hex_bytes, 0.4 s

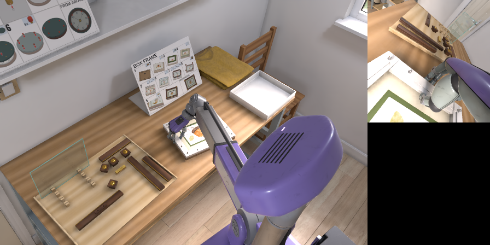R 48 1357 1143, -2 100 -1, -86 -2 -52, 26, tips 15 27 121, 24 68 123, 6 67 123, -8 29 65, -17 31 57. Base. Camera 1390, 5 73 68, 100 -6 0

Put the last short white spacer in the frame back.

80080080080080080093C7FC77A7FF80186A8038018768048017FF8467EE7F982D800800800
